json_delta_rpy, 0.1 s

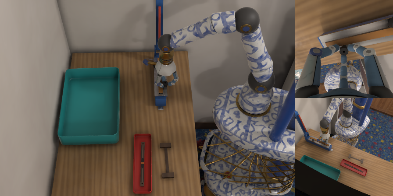R 466 74 89, 1 1 -100, -41 -91 -1, 26, tips 0 -22 146, 17 10 146, -18 10 146. Camera 159 1132 1448, 21 -56 -80, -94 -33 -2

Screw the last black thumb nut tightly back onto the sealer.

{"arm": {"position": {"x": 1.1, "y": -0.2, "z": -0.3}, "rotation": {"roll": 0.0, "pitch": -0.5, "yaw": 12.1}}}
